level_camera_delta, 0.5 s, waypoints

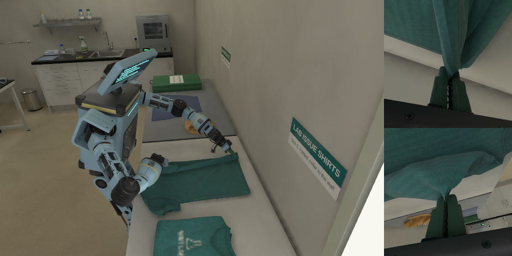R -227 943 1200, -6 67 74, -100 -5 -3, 3. L 258 995 1346, 66 74 -9, -4 15 99, 4. Base. Camera 1042, -2 50 87, 100 3 0

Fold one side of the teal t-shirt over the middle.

R502545482498500500499 L500512497501500500502 B500500500
